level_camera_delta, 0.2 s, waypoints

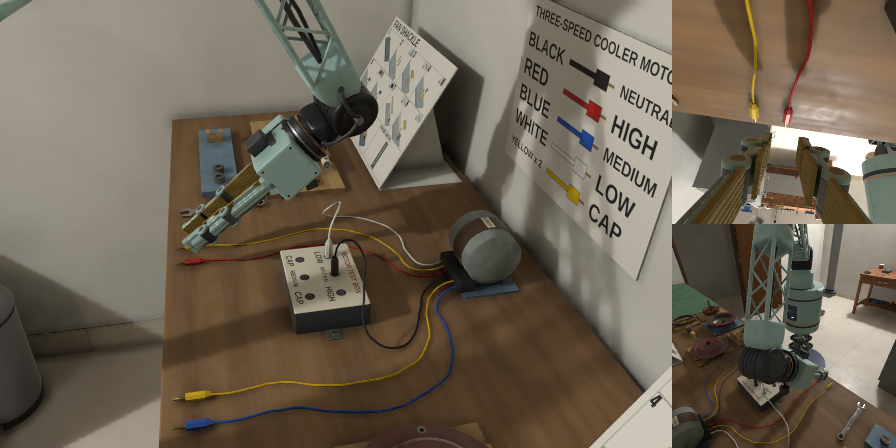R -236 583 889, -75 64 -17, 22 0 -97, 34. Camera 651, 0 54 84, 100 -1 0

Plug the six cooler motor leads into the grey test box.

R500508500500501500500
